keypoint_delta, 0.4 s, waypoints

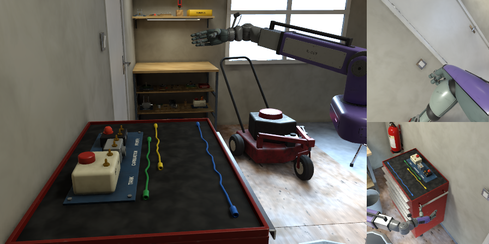R 83 57 1454, -71 12 -70, -69 5 72, 93, tips 15 -10 122, 20 103 119, 4 95 124, -13 100 121, -28 100 99. Camera 363, 0 31 95, 100 1 0

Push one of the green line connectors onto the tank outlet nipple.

R500500500480501520519499480t500500500i496500500m502442465r504432460l510433473
